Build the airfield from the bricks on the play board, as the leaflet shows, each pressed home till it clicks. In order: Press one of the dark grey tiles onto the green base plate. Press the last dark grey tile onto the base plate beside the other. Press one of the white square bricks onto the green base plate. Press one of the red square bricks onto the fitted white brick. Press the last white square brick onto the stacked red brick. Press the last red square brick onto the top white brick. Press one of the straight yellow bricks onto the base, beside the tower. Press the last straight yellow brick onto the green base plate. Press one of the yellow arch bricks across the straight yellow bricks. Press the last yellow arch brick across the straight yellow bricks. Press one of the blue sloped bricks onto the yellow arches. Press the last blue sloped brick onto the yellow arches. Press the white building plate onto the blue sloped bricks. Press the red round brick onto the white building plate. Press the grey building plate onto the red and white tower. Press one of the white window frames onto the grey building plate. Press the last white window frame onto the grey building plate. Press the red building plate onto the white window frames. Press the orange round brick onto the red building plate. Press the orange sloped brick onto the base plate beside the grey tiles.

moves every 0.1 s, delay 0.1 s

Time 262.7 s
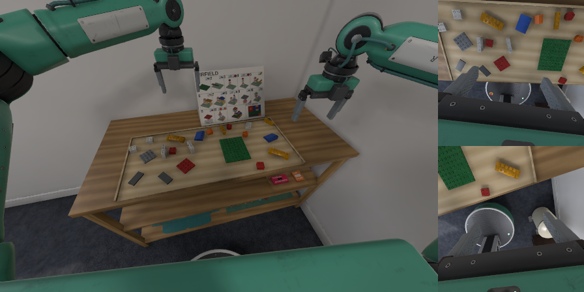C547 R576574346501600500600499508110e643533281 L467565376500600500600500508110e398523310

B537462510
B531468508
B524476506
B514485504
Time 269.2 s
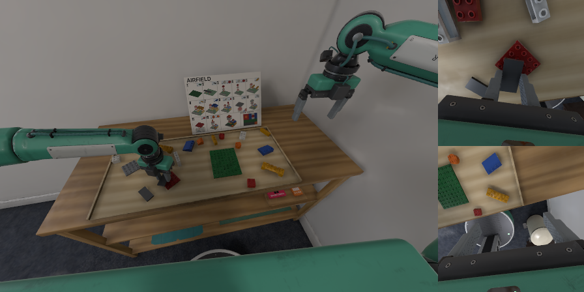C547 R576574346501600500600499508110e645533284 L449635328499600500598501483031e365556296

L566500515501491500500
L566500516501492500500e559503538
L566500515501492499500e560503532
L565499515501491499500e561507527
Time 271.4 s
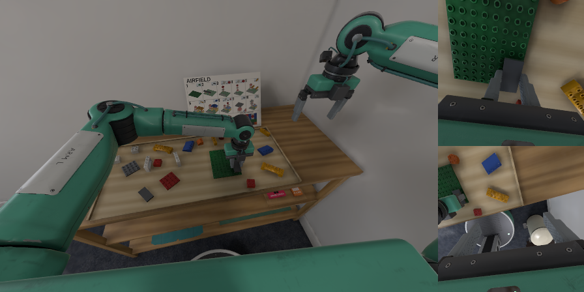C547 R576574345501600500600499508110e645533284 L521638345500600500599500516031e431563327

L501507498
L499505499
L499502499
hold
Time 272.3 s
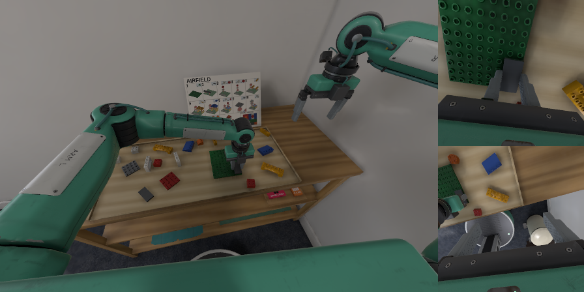C547 R576574346501600500600499508110e645533284 L522640344501600500599499515031e432565327

hold
L499500499
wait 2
L499500499500500500510
L499500499500500500508
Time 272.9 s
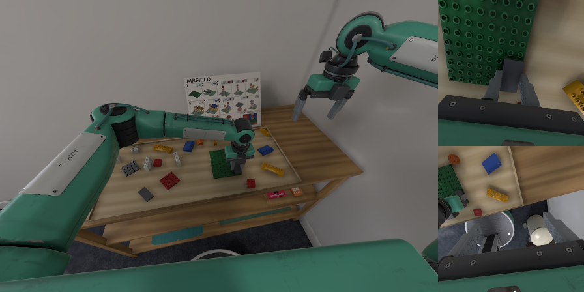C547 R576574346501600500600499508110e645533284 L522640344501600500599499515031e431565327

hold
hold
L499496499
L499492499
L499491499500500500473
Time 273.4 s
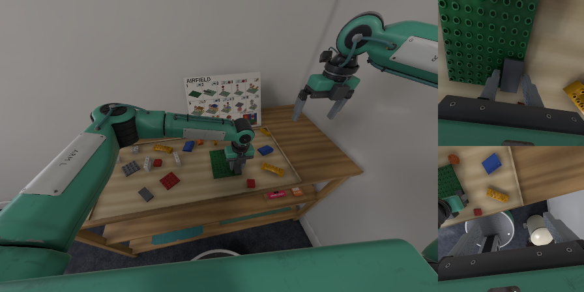C547 R576574345501600500600499508110e645533284 L522640344501600500599499515039e431565326

hold
hold
hold
L500502499
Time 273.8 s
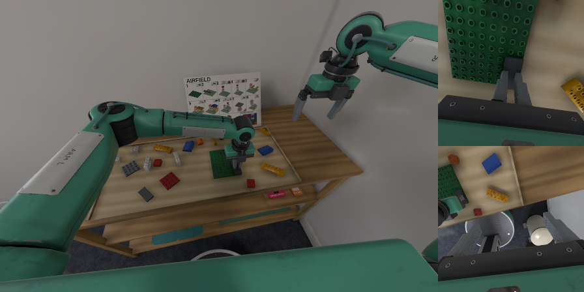C547 R576574345501600500600499508110e645533284 L522638344501600500599499515012e431564327

L500507499
L499512499
L499513499e504506500
L499516499
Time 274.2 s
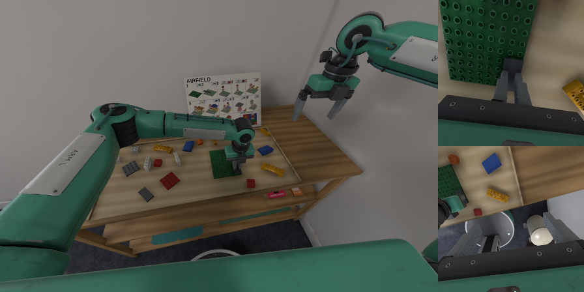C547 R576574346501600500600499508110e645533284 L522640344501600501599499515012e432565327

hold
hold
hold
hold
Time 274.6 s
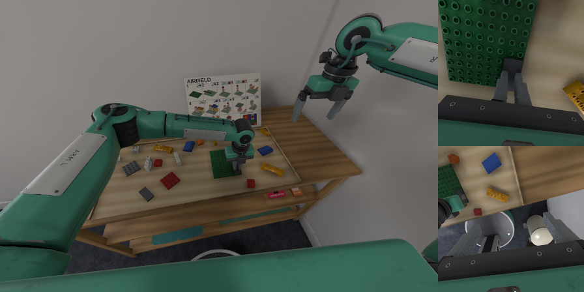C547 R576574346501600500600499508110e645533285 L522641345501600501599499515012e432566327

L499505499
L498497499
L497493498
L492490497501498500500
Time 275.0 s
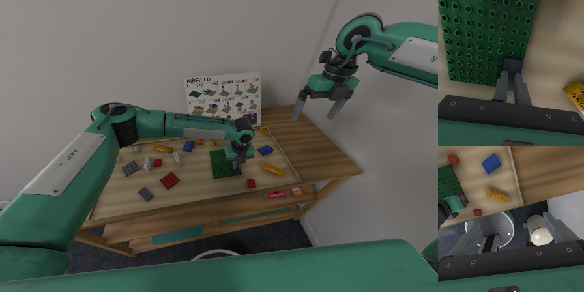C547 R576574346501600500600499508110e645533284 L521640344500600500599500515012e432565326

L479488492500495500500
L464487487500492500507e464489496
L450490484500490500500e452490493
L442495481500488500511e444494487
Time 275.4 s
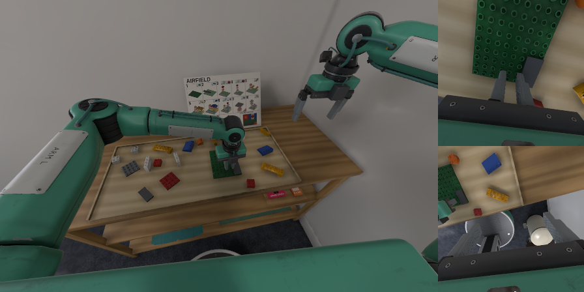C547 R576574345501600500600499508110e645533284 L510635340500600501597499524019e422561326

L439498480499486500500e443495483
L438499480499486500509e442496478
L438500480500487500500e442497473
L438500479500487501508e443497469
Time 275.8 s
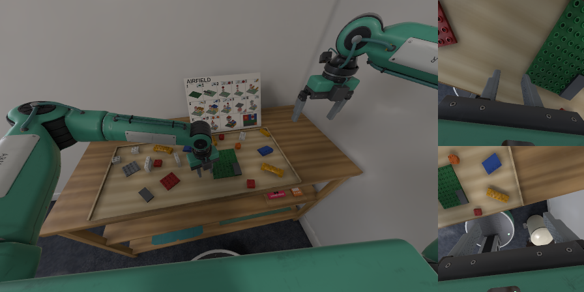C547 R576574346501600500600499508110e645532284 L483635332501600501590499543037e397559318

L439499480499486501500e446499465
L439499480499486501500e447499460
L438501479499486501500e448500454
L438500480500487501500e451500449
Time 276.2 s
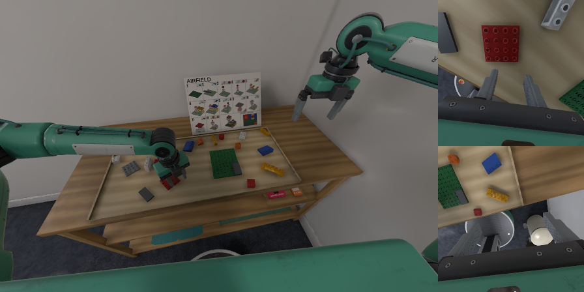C547 R576574346501600500600499508110e645533284 L460635325501600500581499559045e372558303

L441504481500487500500e457502447
L446508482499488500500e464503449
L459509486499491501500
L475506492500494501500
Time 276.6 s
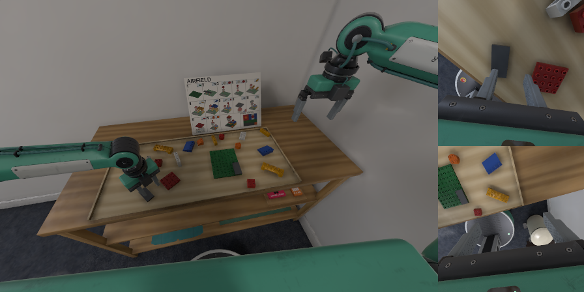C547 R576574346501600500600499508110e646533284 L432637317501600500566500575045e352558279

L488503496
hold
hold
hold
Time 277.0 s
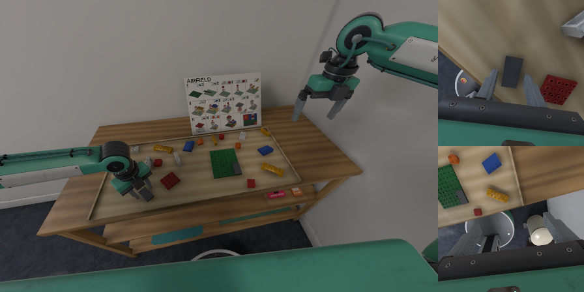C547 R576574346501600500600499508110e646533284 L427639315500600500563500577045e348560272

hold
hold
L501499499
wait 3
L500506499
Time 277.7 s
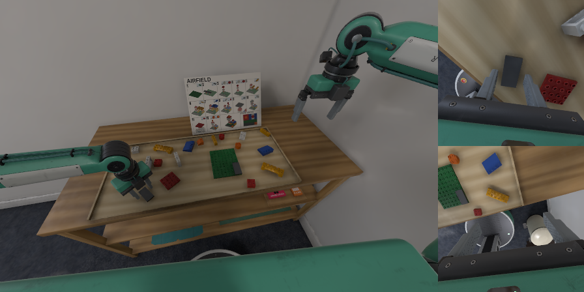C547 R576574346501600500600499508110e645533284 L427639315500600500563500577045e348560273

L501511499
L501510499
L500507500
hold
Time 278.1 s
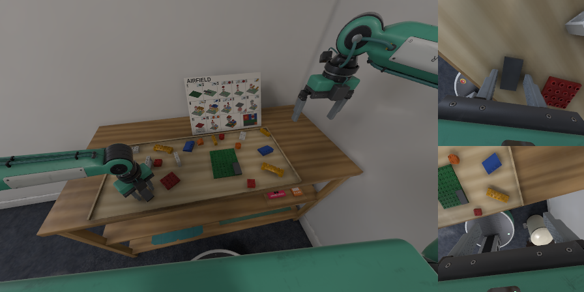C547 R576574346501600500600499508110e646533284 L428642315500600500564500577045e349561273

hold
L500499499500500500474
hold
hold
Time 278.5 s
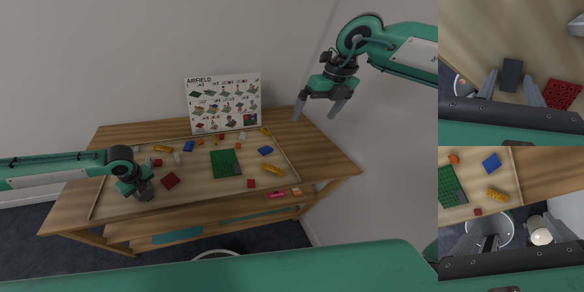C547 R576574346501600500600499508110e646533284 L428643316500600500563500577037e349562274

hold
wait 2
L502495500
L506489502500502500500
L519484509500505500500
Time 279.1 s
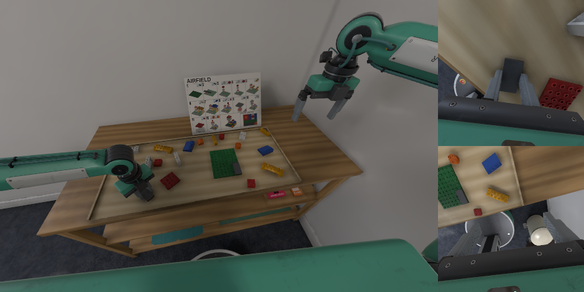C547 R576574346501600500600499508110e646533284 L428643316500600500563500577031e349561274

L534482517500508500500e522490537
L548486523500511500500e535491551
L556492527500512500500e543495555
L559497528500513500500e548499553
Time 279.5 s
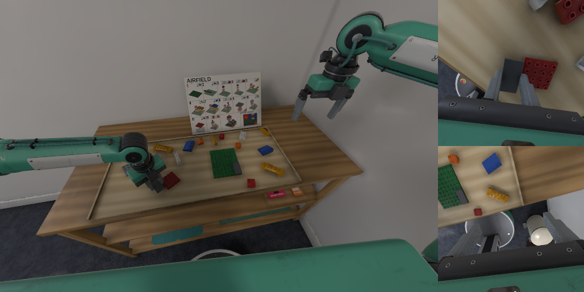C547 R576574346501600500600499508110e646533284 L442636323500600500572500569031e359558289

L558499529501513499500e551501547
L558499528501514499500
L558500528501514499500
L559500529501513499500
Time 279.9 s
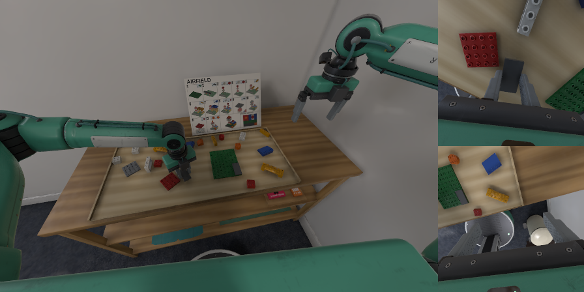C547 R576575346501600500600499508110e645533284 L468636335500600499585501553031e381559310

L559500529501513500500e559504528
L558500529501514500500e560504524
L557499529500513499500e561506519
L555500528500513499500e560507514
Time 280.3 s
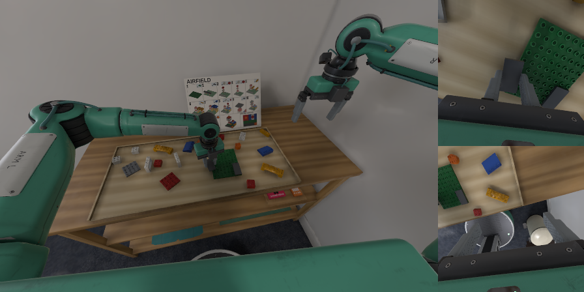C547 R576575345501600500600499508110e645533284 L495636348499600499594501535031e407560322

L551501526501512499500
L538504519501509499500
L523506512501506499500
L509504506
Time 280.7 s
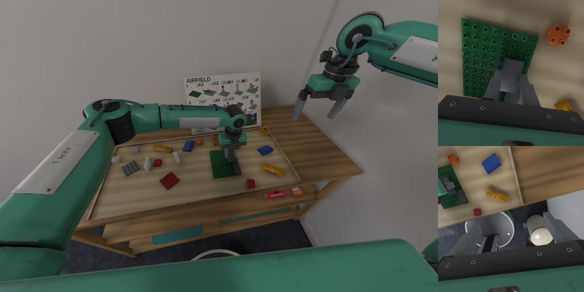C547 R576574345501600500600499508110e645533284 L517636358499600499598501518031e431563326

L501501502
hold
hold
hold
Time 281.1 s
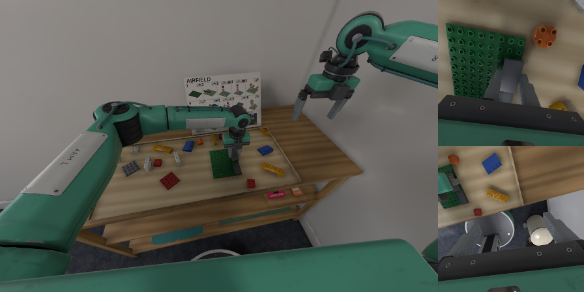C547 R576574345501600500600499508110e645533284 L520637360500600500599500516031e434564327

hold
L498499499
hold
hold
L499499499
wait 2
L499503500
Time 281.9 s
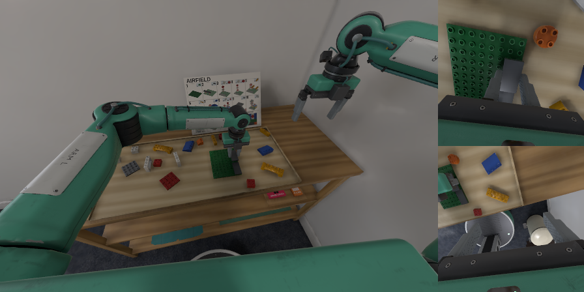C547 R576574345501600500600499508110e645533284 L519638360500600500599500516031e433564327

L499507500
L499507499
L499504498
hold
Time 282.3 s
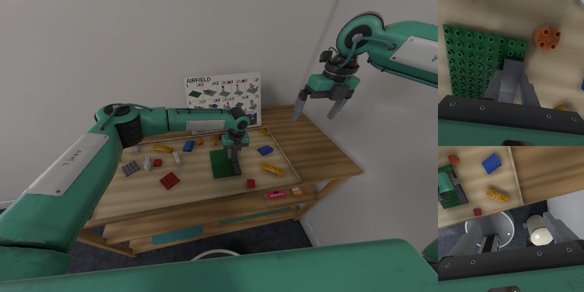C547 R576574345501600500600499508110e645533284 L519640360500600499599500516031e434566326

hold
L499500499500499500510
L499501499500499500508
hold
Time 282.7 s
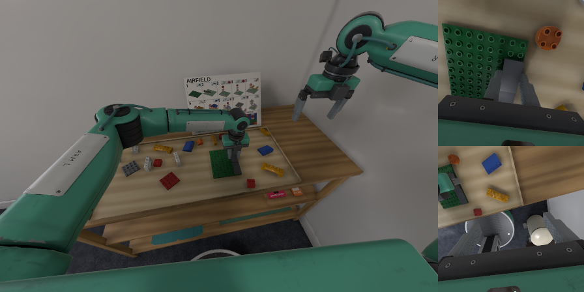C547 R576574345501600500600499508110e645533284 L519640360500600500599500516036e434566327

L500496499501501500500
L499491499501501500473
L499491499
L499495499
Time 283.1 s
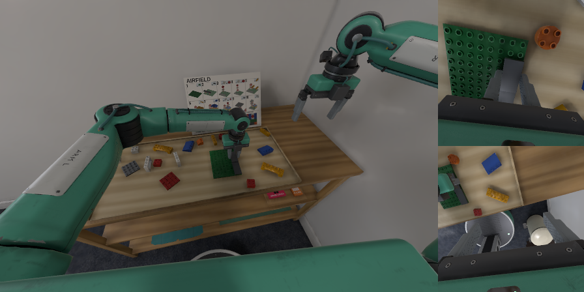C547 R576574345501600500600499508110e645533284 L519639360500600501599500516031e433565327

L499502499
L499508499
L500511499e502505499
L499512499e504504500
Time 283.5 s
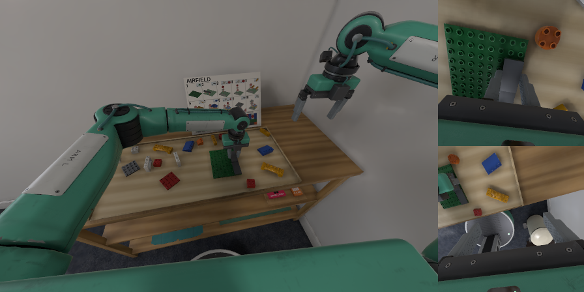C547 R576574345501600500600499508110e645533284 L519640360500600500599500516031e433566327

L499514499
L499513499500501500500
L499512499
hold
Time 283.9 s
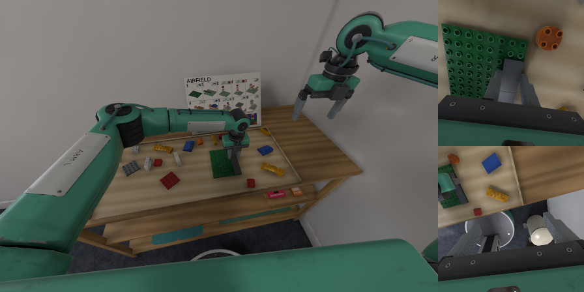C547 R576574346501600500600499508110e645533285 L519641361499600501599501516031e435566327

hold
L499507499500500499510
L499500499500500500500
L499495499
L498492499
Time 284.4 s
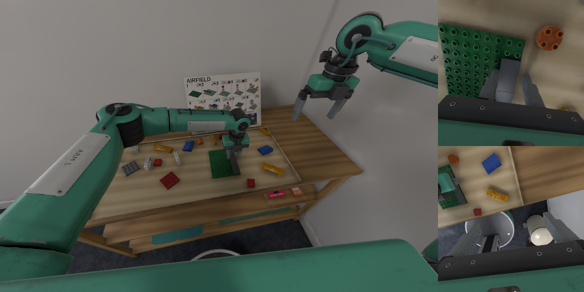C547 R576574346501600500600499508110e645533284 L519641360498600500599502516041e435565327

L489487499500503499490
L477483500500508499500
L461480503500514499500
L446479505500519500504e454485493
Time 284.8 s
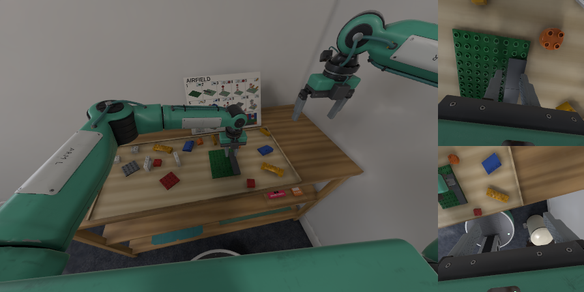C547 R576574345501600500600499508110e645533284 L514636360499600500599501510031e429563326

L437483506500521500500e450486490
L436488505499522500503e448494486
L436493505499522500500e450497483
L435497505499522500504e453499481
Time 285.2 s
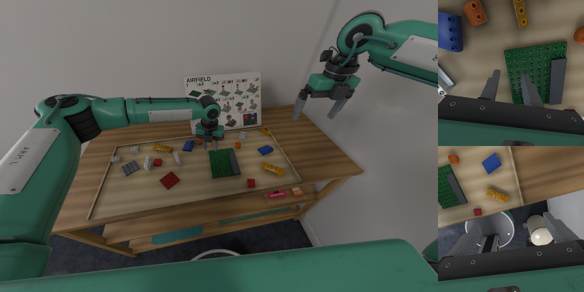C547 R576574345501600500600499508110e645533284 L489629363500600501598500479038e406558322

L435500505499522500500e457501480
L436498506500522500503
L436499505500522501500
L436500505500522501500
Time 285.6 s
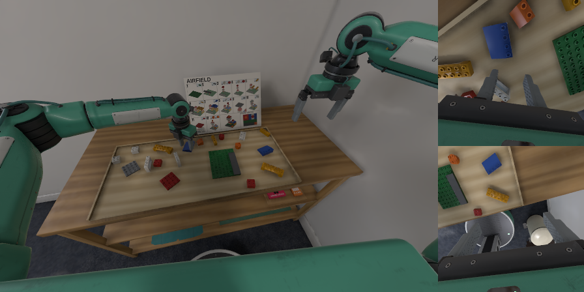C547 R576574345501600500600499508110e645533284 L460629367500600501585500447045e385557312

L436500505500522500500e469499476
Re499500502 L436500505499522500500
L436499506499522500500
L436502506500522500500
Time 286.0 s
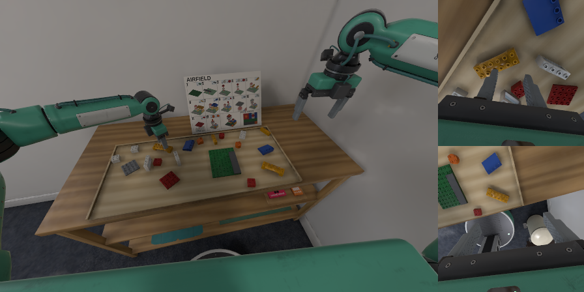C547 R576573345501600500600499508110e645533284 L432628370500600500563500422045e370556301

L437509505500522500500
L440512505500522500500
L452512504500517500500
L467508502501511500500
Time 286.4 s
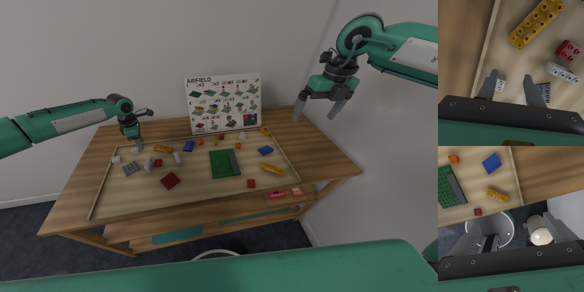C547 R576574346501600500600499508110e646533284 L404632373500600499533499406045e361560291

L483503501501507500500
L494501500
L500500500500500501500
L501499499
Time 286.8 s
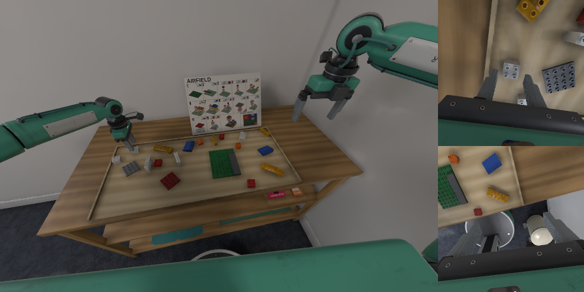C547 R576574346501600500600499508110e646533284 L395635374501600500522500402045e359562289

hold
L500505499
L500515500
L500517500e504506505
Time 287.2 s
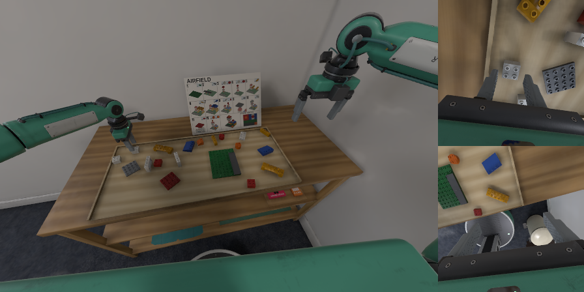C547 R576574346501600500600499508110e646533284 L395636374500600500522500403045e359562289

L500512499e503504504
L501506499e502503502
Le502501502
hold
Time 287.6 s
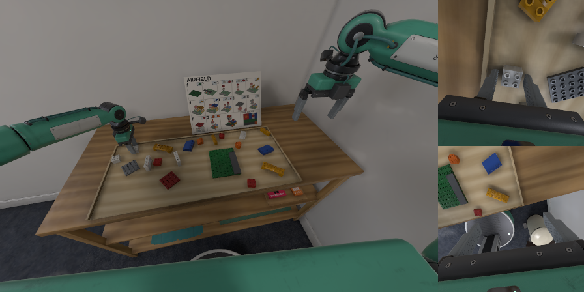C547 R576573345501600500600499508110e646533284 L395641374500600500522500403045e360563290

L500500499500501500475
hold
hold
hold
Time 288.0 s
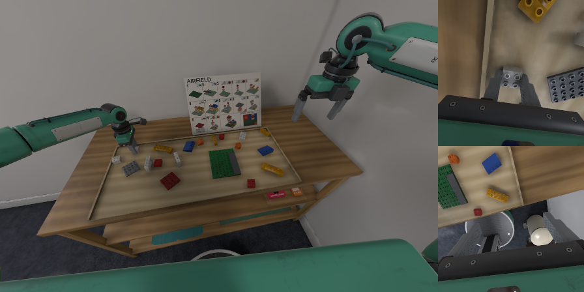C547 R576574346501600500600499508110e646533284 L395642374500600500522500402031e360564290

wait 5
L501499499
hold
hold
L501497498
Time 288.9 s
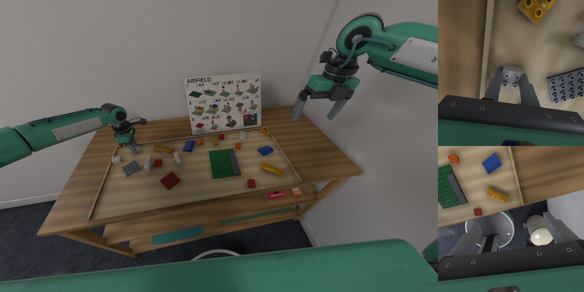C547 R576574346501600500600499508110e646533284 L395642374500600500521500402030e360564290

L509486496
L520474493
L537466488
L553465484500501500500e508484509
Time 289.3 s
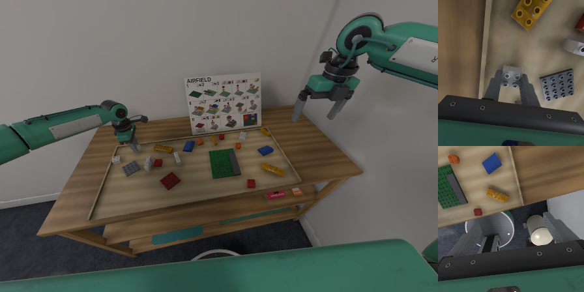C547 R576574346501600500600499508110e646533284 L400636372500600500521500402030e360562290

L561477482e513489515
L564491481499501500500e518495520
L565499480e522497523
L564500480500501499500
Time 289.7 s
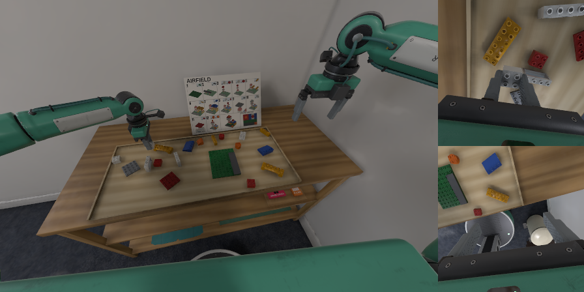C547 R576574346501600500600499508110e645533284 L425626365499600500520500402030e364557295

L564499480500502499500
L564498480
L564499480500501500500e536500528
L564500481500501500500e541498528
